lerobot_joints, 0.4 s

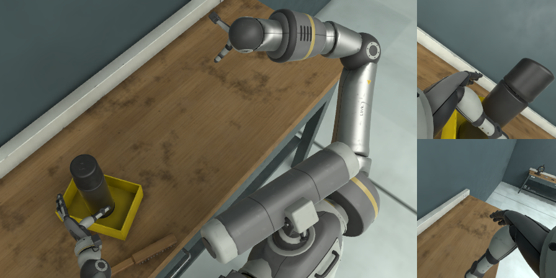R joints 165 51 -103 105 88 -115 138, 601 -283 398, 41 14 -90, 5 -99 -14, 81, tips 13 -19 100, 20 104 96, 3 108 101, -12 105 96, -27 95 80. L joints 129 73 -127 121 -39 -27 -151, 673 206 155, 46 -87 -18, -89 -46 -2, 81, tips 13 23 97, 21 -108 94, 3 -115 97, -13 -111 92, -28 -95 80. Torso joints 162. Camera 120 377 1288, 33 -40 -85, -75 -66 2
{"right_j1.pos": 165.2, "right_j2.pos": 51.3, "right_j3.pos": -103.1, "right_j4.pos": 104.9, "right_j5.pos": 88.4, "right_j6.pos": -115.2, "right_j7.pos": 138.0, "right_grip.pos": 100, "right_thumb_x.pos": 12.9, "right_thumb_y.pos": -19.4, "right_thumb_z.pos": 99.6, "right_index_x.pos": 19.5, "right_index_y.pos": 104.2, "right_index_z.pos": 96.2, "right_middle_x.pos": 3.5, "right_middle_y.pos": 107.7, "right_middle_z.pos": 100.6, "right_ring_x.pos": -12.0, "right_ring_y.pos": 105.1, "right_ring_z.pos": 95.6, "right_little_x.pos": -27.5, "right_little_y.pos": 95.3, "right_little_z.pos": 80.5, "left_j1.pos": 129.0, "left_j2.pos": 73.4, "left_j3.pos": -126.9, "left_j4.pos": 121.0, "left_j5.pos": -39.3, "left_j6.pos": -26.9, "left_j7.pos": -150.8, "left_grip.pos": 100, "left_thumb_x.pos": 13.5, "left_thumb_y.pos": 22.5, "left_thumb_z.pos": 97.4, "left_index_x.pos": 20.7, "left_index_y.pos": -108.4, "left_index_z.pos": 93.7, "left_middle_x.pos": 3.3, "left_middle_y.pos": -114.7, "left_middle_z.pos": 97.0, "left_ring_x.pos": -12.8, "left_ring_y.pos": -110.7, "left_ring_z.pos": 92.3, "left_little_x.pos": -28.1, "left_little_y.pos": -95.5, "left_little_z.pos": 80.4, "t1.pos": 161.9}

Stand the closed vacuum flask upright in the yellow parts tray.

{"right_j1.pos": 165.2, "right_j2.pos": 51.3, "right_j3.pos": -103.1, "right_j4.pos": 104.8, "right_j5.pos": 88.3, "right_j6.pos": -115.2, "right_j7.pos": 138.0, "right_grip.pos": 100, "right_thumb_x.pos": 12.9, "right_thumb_y.pos": -19.4, "right_thumb_z.pos": 99.6, "right_index_x.pos": 19.7, "right_index_y.pos": 104.5, "right_index_z.pos": 95.9, "right_middle_x.pos": 3.8, "right_middle_y.pos": 108.0, "right_middle_z.pos": 100.6, "right_ring_x.pos": -12.4, "right_ring_y.pos": 104.6, "right_ring_z.pos": 96.2, "right_little_x.pos": -27.5, "right_little_y.pos": 95.5, "right_little_z.pos": 80.9, "left_j1.pos": 135.7, "left_j2.pos": 88.3, "left_j3.pos": -128.9, "left_j4.pos": 127.2, "left_j5.pos": -27.1, "left_j6.pos": -23.6, "left_j7.pos": -166.2, "left_grip.pos": 100, "left_thumb_x.pos": 13.4, "left_thumb_y.pos": 22.9, "left_thumb_z.pos": 97.2, "left_index_x.pos": 20.7, "left_index_y.pos": -109.2, "left_index_z.pos": 92.9, "left_middle_x.pos": 3.2, "left_middle_y.pos": -114.7, "left_middle_z.pos": 97.0, "left_ring_x.pos": -12.7, "left_ring_y.pos": -109.9, "left_ring_z.pos": 92.2, "left_little_x.pos": -28.8, "left_little_y.pos": -98.4, "left_little_z.pos": 78.3, "t1.pos": 161.9}
